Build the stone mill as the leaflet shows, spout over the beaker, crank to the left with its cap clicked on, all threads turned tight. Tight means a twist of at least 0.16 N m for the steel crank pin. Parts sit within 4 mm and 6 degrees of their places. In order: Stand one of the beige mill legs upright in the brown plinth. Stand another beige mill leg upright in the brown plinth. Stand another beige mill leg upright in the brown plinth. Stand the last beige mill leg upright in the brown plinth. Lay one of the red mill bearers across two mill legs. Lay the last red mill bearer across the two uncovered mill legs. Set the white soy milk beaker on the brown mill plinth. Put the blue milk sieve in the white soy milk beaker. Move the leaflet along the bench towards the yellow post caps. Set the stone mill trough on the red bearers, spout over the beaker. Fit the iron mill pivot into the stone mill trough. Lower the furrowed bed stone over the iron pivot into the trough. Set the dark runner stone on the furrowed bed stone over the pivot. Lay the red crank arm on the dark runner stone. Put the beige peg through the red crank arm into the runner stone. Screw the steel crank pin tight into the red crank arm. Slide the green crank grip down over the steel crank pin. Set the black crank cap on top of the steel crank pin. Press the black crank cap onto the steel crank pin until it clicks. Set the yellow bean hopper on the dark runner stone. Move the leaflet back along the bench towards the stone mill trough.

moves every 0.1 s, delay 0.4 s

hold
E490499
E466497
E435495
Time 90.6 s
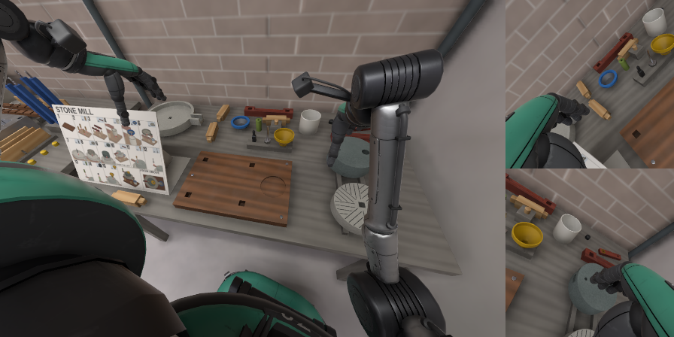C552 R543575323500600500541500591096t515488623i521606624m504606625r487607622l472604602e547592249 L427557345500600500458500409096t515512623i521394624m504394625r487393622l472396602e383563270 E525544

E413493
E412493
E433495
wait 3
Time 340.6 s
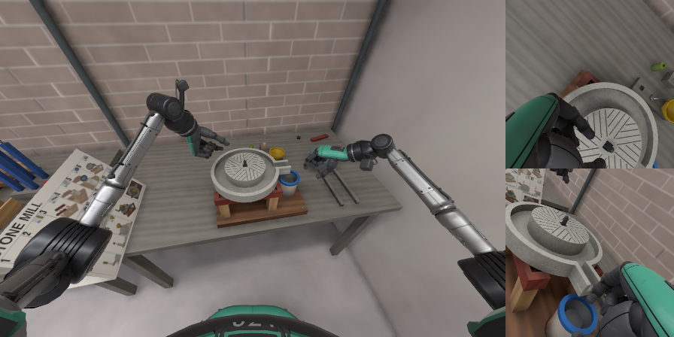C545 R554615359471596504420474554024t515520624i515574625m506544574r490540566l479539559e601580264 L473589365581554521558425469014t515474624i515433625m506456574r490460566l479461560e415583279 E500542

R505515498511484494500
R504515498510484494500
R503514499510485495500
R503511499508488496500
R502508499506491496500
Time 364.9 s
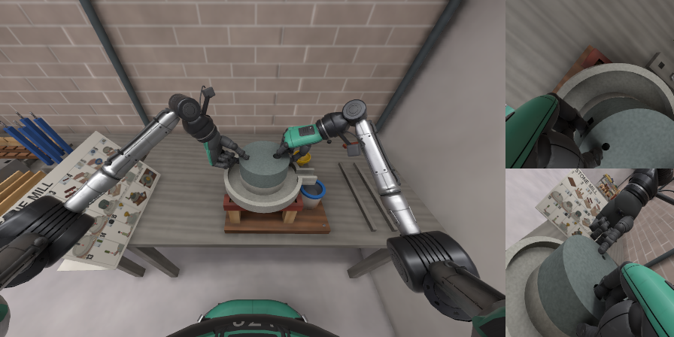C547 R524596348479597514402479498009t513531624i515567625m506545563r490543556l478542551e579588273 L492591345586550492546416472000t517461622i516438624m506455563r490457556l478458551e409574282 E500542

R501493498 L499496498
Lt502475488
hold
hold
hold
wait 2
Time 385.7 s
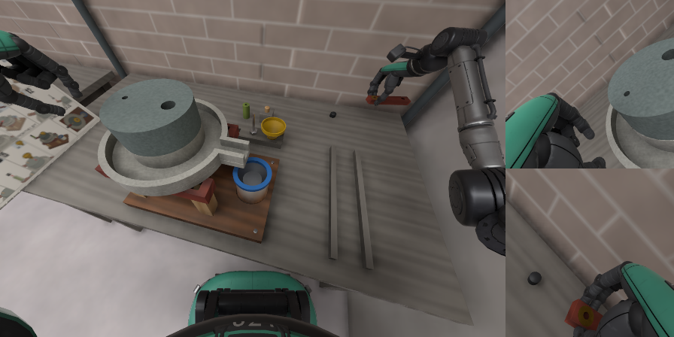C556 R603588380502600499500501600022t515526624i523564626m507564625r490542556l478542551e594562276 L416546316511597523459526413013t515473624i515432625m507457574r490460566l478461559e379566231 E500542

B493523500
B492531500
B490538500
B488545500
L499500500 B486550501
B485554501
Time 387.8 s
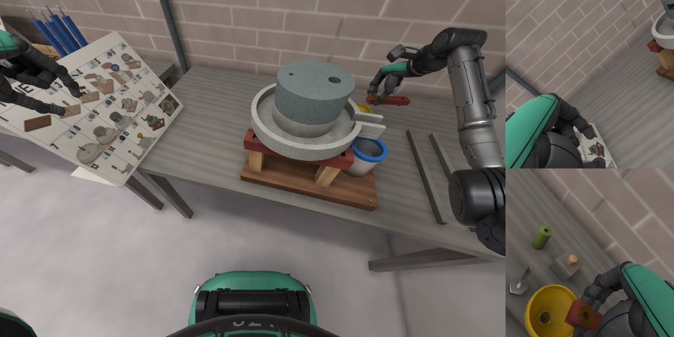C556 R603588380502600499500501600022t515526624i523564626m507564625r490542556l478542551e593562276 L416546316512597523459526413013t515473624i515432625m507457574r490460566l478461559e377566231 E500542

R502501500
hold
hold
hold
hold
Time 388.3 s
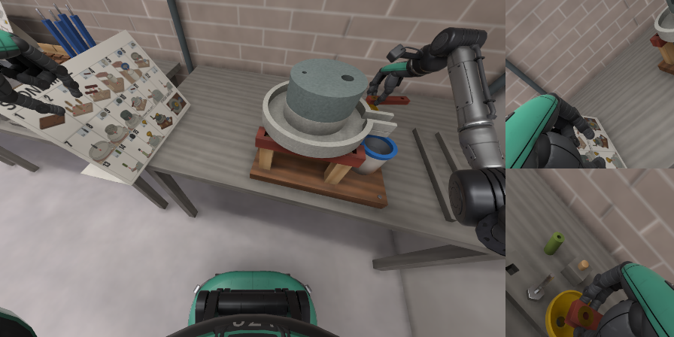C556 R603588380502600499500501600022t515526624i525563626m507564625r490543556l478542551e594562276 L416546316511597523459526413013t515473624i515432625m507457574r490460566l478461559e379566231 E500542

hold
R500483491500501500500
R498465482500502500500
R492453477500503500500
R483452477500503501500
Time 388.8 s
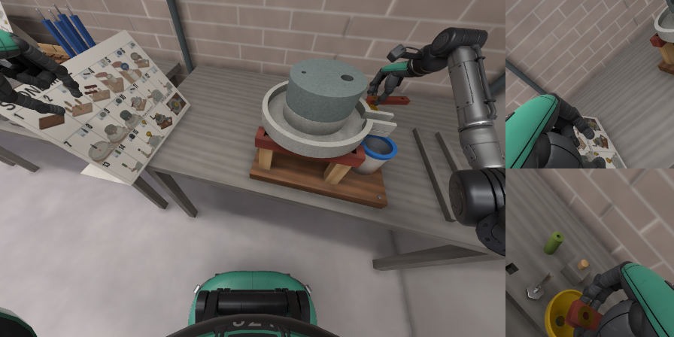C556 R603588380502600499500501600022t515526624i525563626m507564625r490543556l478542551e594562276 L416546316511597523459526413013t515473624i515432625m507457574r490460566l478461559e379566231 E500542

R476452478500503501500
R471454479t503526491i497488496m498486493
R467457479499502500500
R463459479499503500500
R460462479499503500500
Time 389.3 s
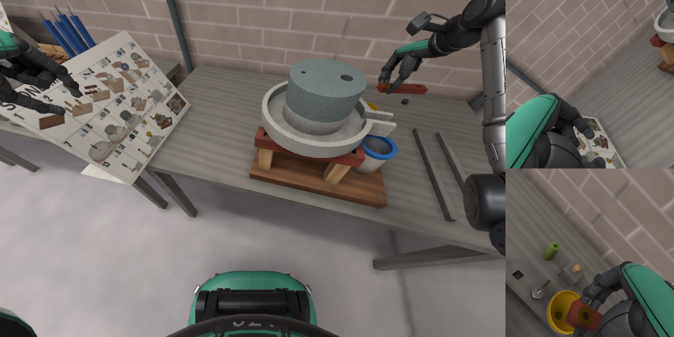C556 R598570371501600500504500600022t515526624i525563626m507564625r490543556l478542551e598562274 L416546316511597523459526413013t515473624i515432625m507457574r490460566l478461559e379566231 E500542

R457464480499502500500
R455467481499502500500
R453470482500503500500e488485515
R451474483e494479512
R449477484500502501500e498473510
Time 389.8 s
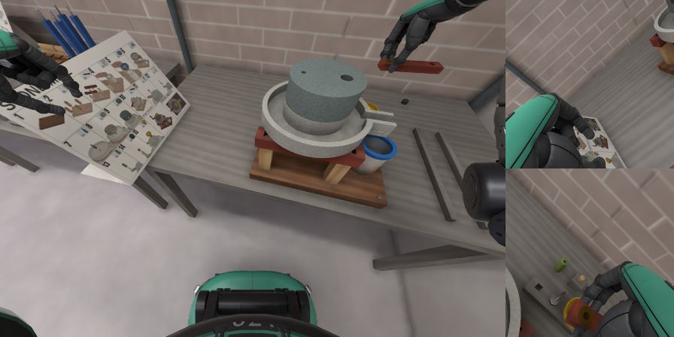C556 R581550361502600500509500600022t515526624i523564626m505563625r490543556l478542551e596558276 L416546316511597523459526413013t515473624i515432625m507457574r490460566l478461559e379566231 E500542

R448480486499502501500e496470511
R447483487499503501500e493468512
R445487488e489468512
R444489490500502500500e487467511
R444492492500502500500e482467511
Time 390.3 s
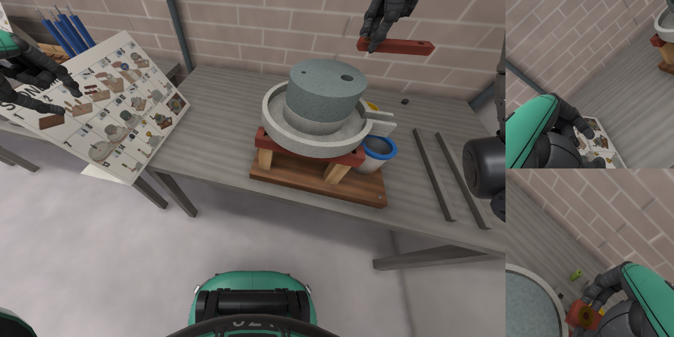C556 R557537352502600500513500599022t515526624i523564626m505563625r490543556l478542551e592550283 L416546316511597523459526413013t515473624i515432625m507457574r490460566l478461559e379566231 E500542

R444495494500503501500e478467511
R443499496500503501500e475467510
R443503498e471468509
R444506502500502500500t501526491m500487494e467467507
R445509506500502501500e464475506
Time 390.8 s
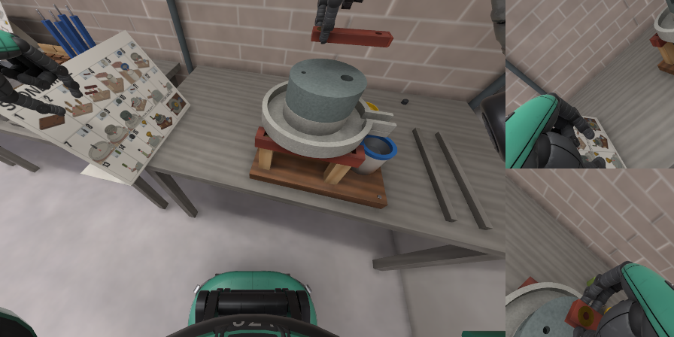C556 R529532348502600499518500598022t515526624i523564626m505563625r490543556l478542551e586534289 L416546316511597523459526413013t515473624i515432625m507457574r490460566l478461559e379567231 E500542

R448515511500503501500e458487507
R452521515e460492505
R463529516501502500500e467499504
R475535514e480509503
R488537508e492516504
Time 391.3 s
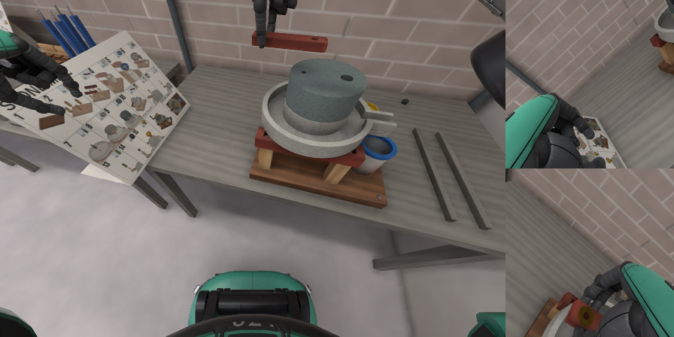C556 R501535348502600499522500597022t515526624i523563626m506563625r490543556l478542551e571518293 L416546316511597523459526413013t515473624i515432625m507457574r490460566l478461559e379566231 E500542

R496532503500500501500
R501519500
hold
R500499499
hold
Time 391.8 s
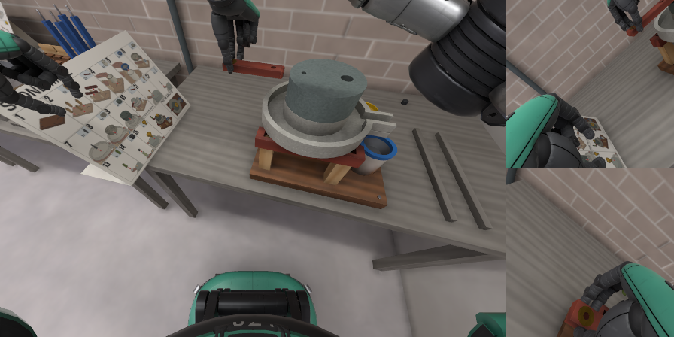C556 R487550354502600500525500597022t515526624i523563626m506563625r490543556l478542551e557519295 L416546316511597523459526413013t515473624i515432625m507457574r490460566l478461559e379566231 E500542

hold
R501500500
R504500501
R506499501499500499500
R506499500
R504499500
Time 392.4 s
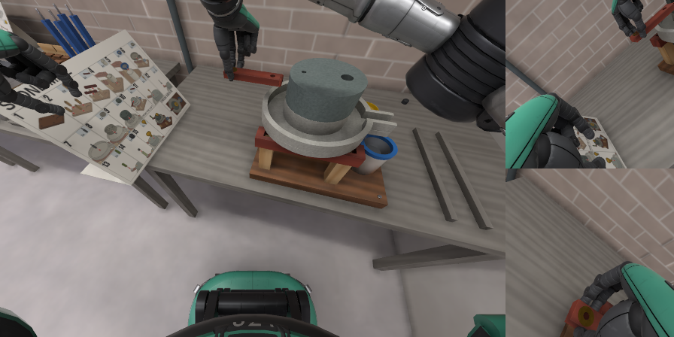C556 R487553354502600500525500597022t515526624i523563626m506563625r490543556l478542551e558522296 L416546316511597523459526413013t515473624i515432625m507457574r490460566l478461559e379566231 E500542

R504500499
R503499499
R503499499
R503499499
R504500499
